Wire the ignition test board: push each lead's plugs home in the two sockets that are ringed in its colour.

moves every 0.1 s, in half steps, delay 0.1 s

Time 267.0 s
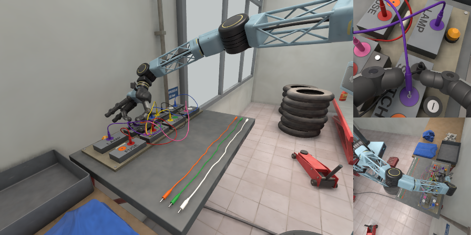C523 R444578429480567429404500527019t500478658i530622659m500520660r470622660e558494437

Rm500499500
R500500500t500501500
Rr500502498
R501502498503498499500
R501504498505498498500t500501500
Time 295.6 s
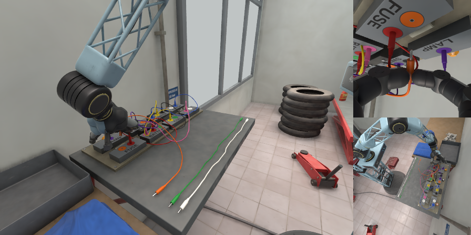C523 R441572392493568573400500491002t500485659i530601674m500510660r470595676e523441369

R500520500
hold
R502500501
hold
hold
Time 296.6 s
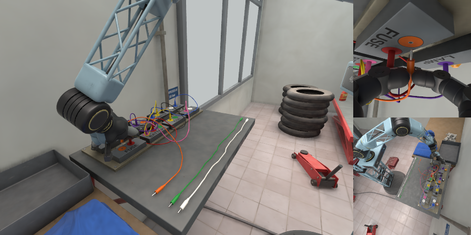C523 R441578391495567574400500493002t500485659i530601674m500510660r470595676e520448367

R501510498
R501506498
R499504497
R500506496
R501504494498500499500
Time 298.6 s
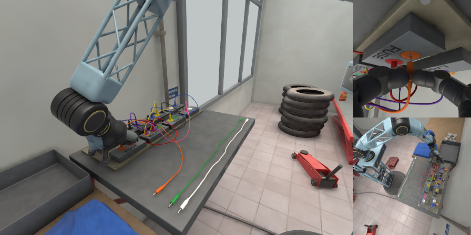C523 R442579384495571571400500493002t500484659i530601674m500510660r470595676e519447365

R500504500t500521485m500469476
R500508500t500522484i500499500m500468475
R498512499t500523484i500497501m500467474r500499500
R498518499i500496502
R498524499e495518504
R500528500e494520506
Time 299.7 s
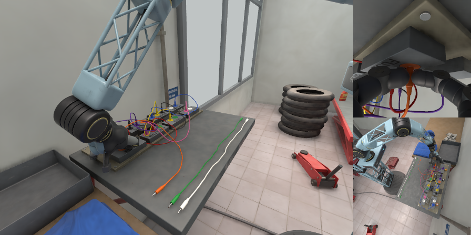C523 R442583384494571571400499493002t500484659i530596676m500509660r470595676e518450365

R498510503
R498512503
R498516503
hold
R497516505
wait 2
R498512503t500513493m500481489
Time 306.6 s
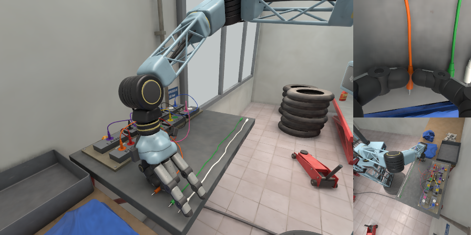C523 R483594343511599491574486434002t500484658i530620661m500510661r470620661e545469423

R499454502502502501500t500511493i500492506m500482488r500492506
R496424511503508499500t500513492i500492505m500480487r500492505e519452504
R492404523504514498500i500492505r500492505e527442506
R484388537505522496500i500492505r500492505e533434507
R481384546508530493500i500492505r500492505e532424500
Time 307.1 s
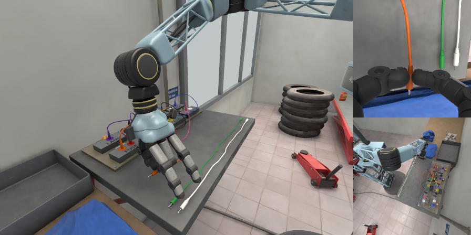C523 R482578346510599492569487429002t500484659i530608669m500509661r470608669e549460423

R477388556510540490500i500492505r500492505e528430495
R475398564510546487500i500491504r500491504
R472422569508550486500
R470448573509554484500i500495502r500495502
R470474573510556483500e496492491
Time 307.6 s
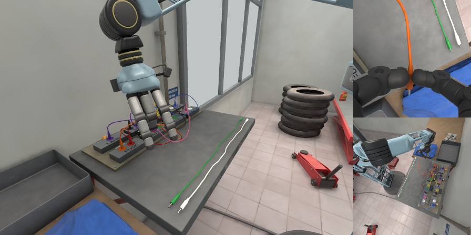C523 R476552361517598494536488408002t500484659i530596675m500509661r470596675e556443422

R470490573508556482500e490506494
R473496572505554482500e488516498
R473498572505554482500e488520500
R474498570503554483500
R473500572501554482500
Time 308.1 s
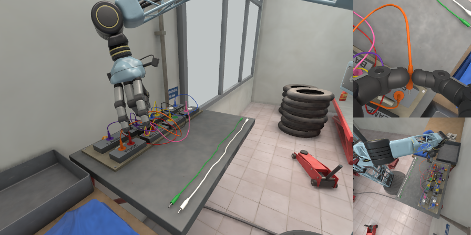C523 R469549380528595488486491401002t500484659i530595676m500509661r470595676e554444421

R472498574498554483500
R473498572496554482500
R475498573495554484500
R475498573493554484500e492546514
R476498574492554486500e498550520
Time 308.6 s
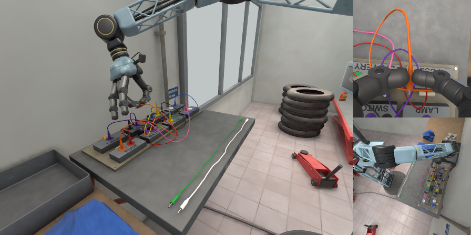C523 R463548398532590470440494420002t500484659i530595676m500509661r470595676e551452423

R476500574490554485500
R477498572489554487500
R476498571488554489500
R477498572487554490500
R477500572484554491500
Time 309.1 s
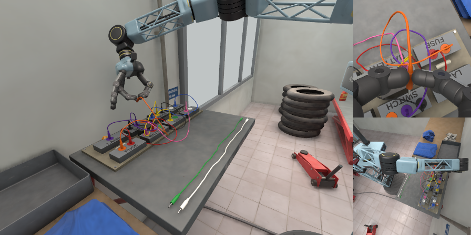C523 R456547416522582447409497458002t500484659i530595676m500509661r470595676e551465427

R478500571483554493500
R478506568484554496500
R483528559485550498500
R487552548485546498500
R492574530487536499500e537558532
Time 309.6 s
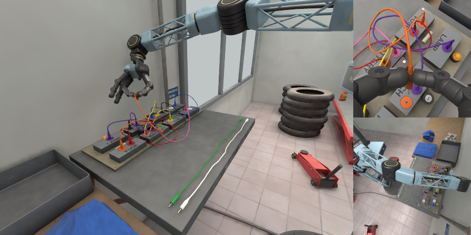C523 R450551433497573432400499503002t500484659i530595676m500509661r470595676e555476432

R496584516490528501500
R500586504495520502500
R503582499496516502500
R502568497497512501500
R503552499497510501500
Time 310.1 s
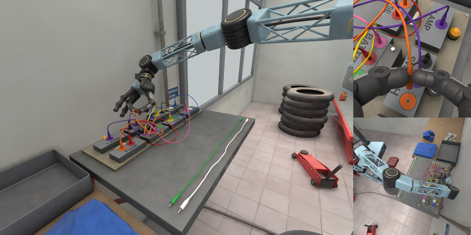C523 R449571436482568428403500524002t500484659i530595676m500509661r470595676e561489438

R500528500
hold
hold
hold
R502508505
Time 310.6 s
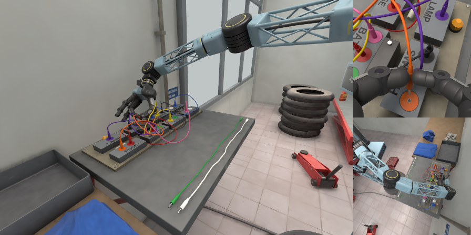C523 R449576436480567428404500527002t500484659i530595676m500509661r470595676e562493439

R503518511
R502520508
R501516503
R501508503
R501506503
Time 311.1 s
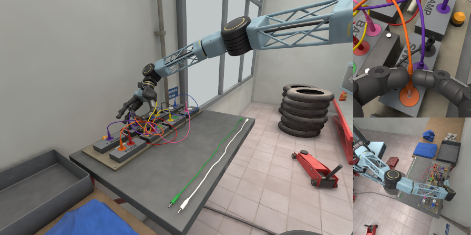C523 R450580437480567428404500527002t500484659i530595676m500509661r470595676e561496439

R501504503
R502504504
R503502506
R502500508497500501500
R503498511496500502500
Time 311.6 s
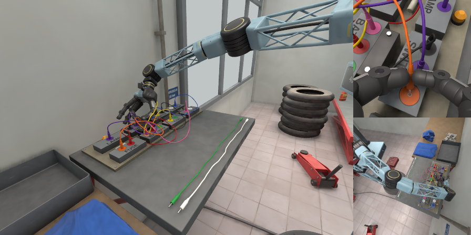C523 R450580438480567428404500527001t500485658i530595676m500510661r470595676e561496438

R504500514495500502500
R505498516492500502500
R505498519492502502500
R506500522492502502500
R506498522492500502500
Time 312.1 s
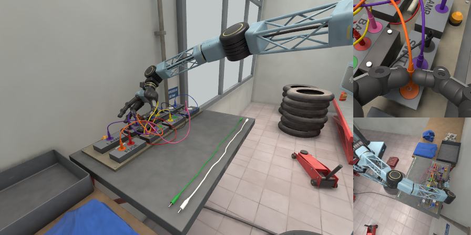C523 R451580441479562425404500527002t500485659i530595676m500510661r470595676e560501438

R505502516492500502500
R504502514493500501500
hold
hold
hold
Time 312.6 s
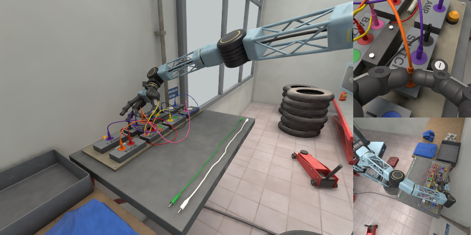C523 R451579444478558421404500527002t500485659i530595676m500510661r470595676e557507435

hold
hold
R500502500t500516490i500501500m500476483r500501500
R500504500t500522485m500468474
R500508500t500522484m500466473
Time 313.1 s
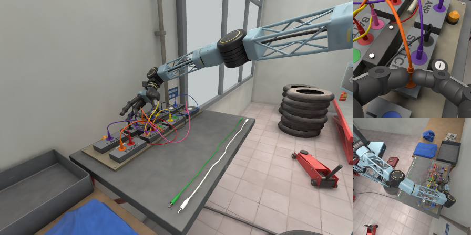C523 R452579444478558421404500527002t500485659i530596676m500510661r470595676e557507435

R500512500i500499500r500499500
R500514500t500523484m500466472
R501518498
R499524497
R499526497
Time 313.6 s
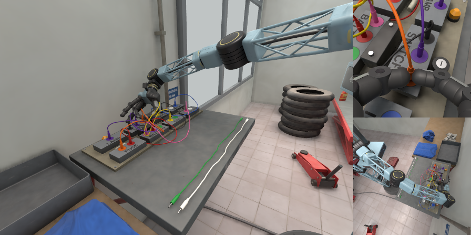C523 R452582444478558421404500527001t500485659i530595676m500510661r470595676e557509434

R499520497
hold
hold
R499512497
R499514497
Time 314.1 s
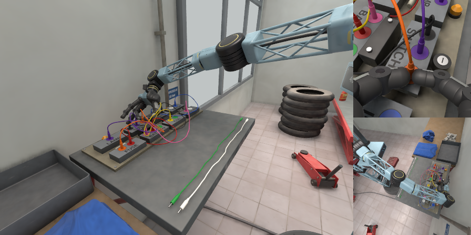C523 R452583445478558422404500527001t500485659i530595676m500510661r470595676e556510433

R500516496
R498518495
hold
hold
R499514497
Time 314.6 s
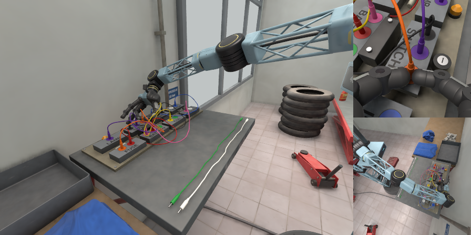C523 R452583445478558422404500527001t500485659i530595676m500510661r470595676e555511432

R499510497t500516489i500508497m500475481r500508496
R499506497t500502496i500520489m500495493r500520489
R499504497t500492498i500523486m500510498r500524486
R499502497t500490499i500518488m500513499r500520487
Rt500489500i500514489m500515501r500514489
Rt500491500m500508501
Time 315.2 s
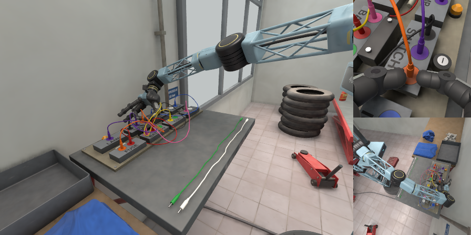C523 R451584444478558422404500527016t500479657i530618662m500518659r470619662e556510433

Rt500494500m500502501r500504496
R500492500507500499500
R502482505518500496500
R504466509529500493500t500501501m500499500
R503462511535500490500t500503501e528396527
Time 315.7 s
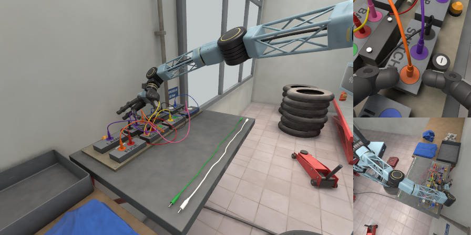C523 R452582445479564426404500527028t500472657i530625657m500523660r470624657e558505435

R503458511540500490500t500504501e523388520
R504458509543498490500t500503500e512388507
R506454506543496490500
R506448494543492490500
R510436471542478491500
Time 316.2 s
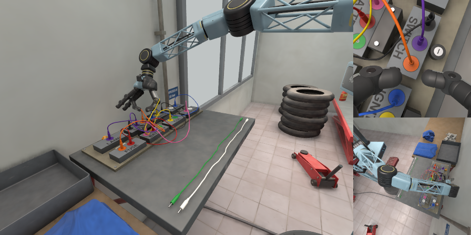C523 R453572448487587453403500526024t500475658i530625657m500522660r470625657e563477439

R514426446540466495500
R519430430535456499500
R523442423530452501500
R525460420520448502500e509426473
R524478417512446502500
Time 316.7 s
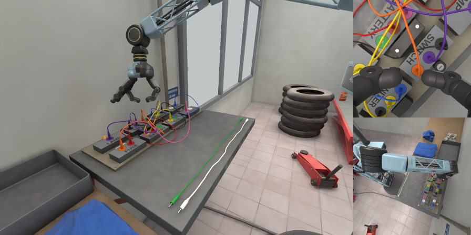C523 R458556433499598480400497492024t500475658i530625657m500522660r470625657e563446430

R526494418507444504500
R525502415504444505500
R526506414501444503500
R525508415501444503500e502492497
R524508417501444503500
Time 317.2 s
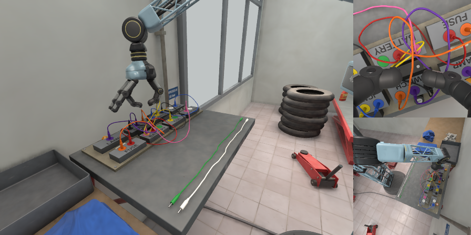C523 R464555412504599487417496445024t500475658i530625657m500522660r470625657e565436426

R527508416500444504500
R528508415498444503500
R528510415498444503500
R525508415498446503500e493502496
R527508416498446503500e493504496
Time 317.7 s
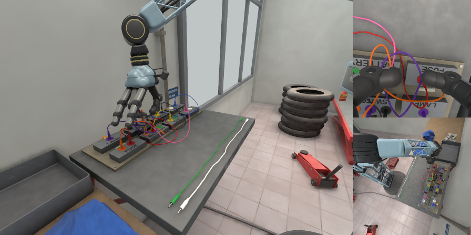C523 R471558390506599490454493411024t500475658i530625657m500522660r470625657e565434424

R527508416498444503500e490506494
R527508416498444503500e486506492
R526508414498444503500e483508493
R527508416496444502500
R527508416496444502500
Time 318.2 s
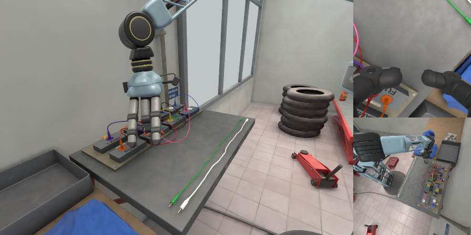C523 R478560369507599492503492400024t500475658i530625657m500522660r470625657e562434422

R527508416495444502500
R526508414495444502500
R527512416495446502500e472522489
R526520418496448502500e467528486
R524534424496450502500e462536486
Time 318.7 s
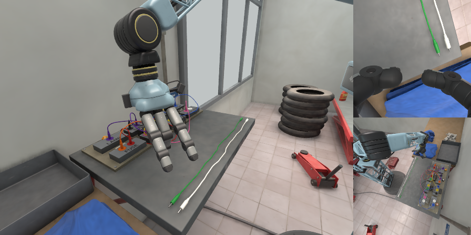C523 R484563347510599492550489414024t500475658i530625657m500522660r470625657e555438419

R522552432495456502500e459544484
R519566442495464502500e458552485
R517574454496472500500e460554486
R513572464497478501500e464552487
R509560473497484501500
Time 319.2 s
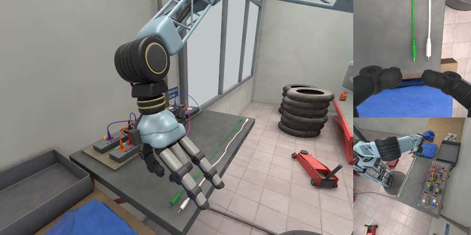C523 R489578332511599493576487436024t500475658i530625657m500522660r470625657e545449415

R506544481497488501500
R503522490
R501508498499498502500
hold
hold
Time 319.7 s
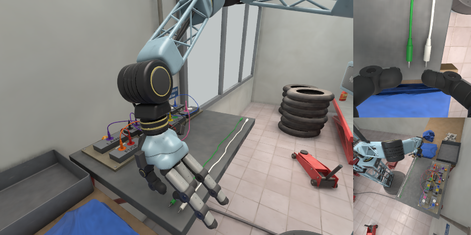C523 R490586329511599492581486442024t500475658i530625657m500522660r470625657e540456413

R508510509t500501500m500498500
R516520521t500504500m500495500
R521530528m500495500
R518534524t500505500m500495500e510520519
R511532513t500504500m500495500
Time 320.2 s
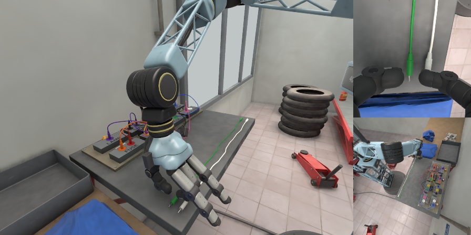C523 R493590333511599492581486442017t500478658i530625657m500518660r470625657e542457415

R504524505500502500500t500504500m500495500
R499512502t500504500m500495500
R500504500t500504500m500495500
Rt500504500m500495500
Rt500504500m500495500
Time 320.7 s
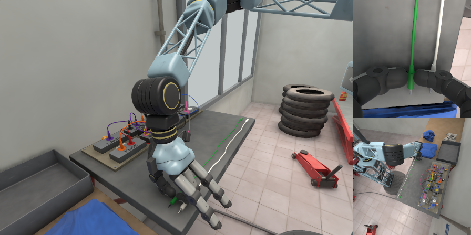C523 R494594334511599492580487442005t500483658i530625657m500511660r470625657e542460416

Rt500502500m500500499
Rt500501498i500499501m500497498r500499501
Rt500502497i500494505m500495496r500496504
Ri500493506r500494505
R500496500t500503498i500492506m500494497r500493506
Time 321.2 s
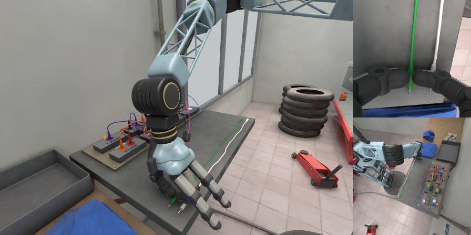C523 R494594334511599492580487442002t500484658i530622659m500510660r470623658e542460416

R500480500i500493506m500493497r500492506
R501458503t500504498i500493505r500493505
R498430512503498499500m500492496r500494504e522456506
R495410525504498498500t500505497i500497502m500491495r500496503e530446508
R490398538506496497500t500506497i500498501r500497503e538436510
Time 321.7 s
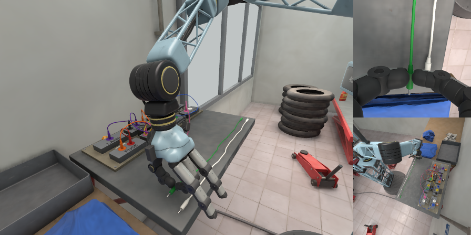C523 R494584335511599493580487442002t500484658i530612667m500510660r470613666e545454417

R489394551510496494500i500497502m500490494r500497502e538434506
R486400566513494493500t500507497i500496502m500489494r500496502e537438500
R482410580517492491500i500497502m500488493r500499500e531444497
R480430597519490490500t500508496i500497502m500487493r500497502e523454492
R478448607525490489500i500497502m500486492r500497502e513464489
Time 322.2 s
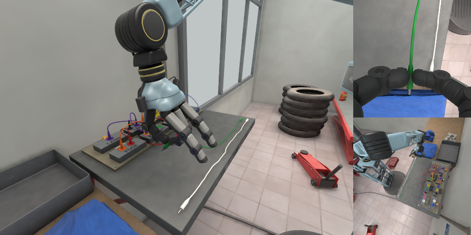C523 R491559351516599504583489445002t500484658i530608669m500510660r470609669e554439418

R478470616527488490500t500509495i500496502m500485491r500495503e504478489
R476482620528488491500e498486487
R474488623528486491500t500510494i500496502m500484490r500496502e493490487
R477490622529486489500e490494485
R477490622530486492500t500511494i500496502m500483489r500496502e489496487
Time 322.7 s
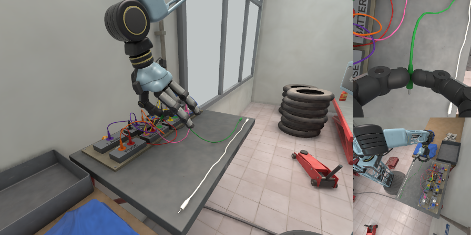C523 R485552382523594527588492452002t500484658i530603672m500509661r470603672e557433416

R475490621532486493500i500496502m500482488r500496502e491496488
R475490621531486494500e492498491
R478492621529486493500t500512493i500496502m500481487r500496502e490500490
R478494621529484493500e489502491
R479500619531484494500i500496502m500480487r500496502e489510496
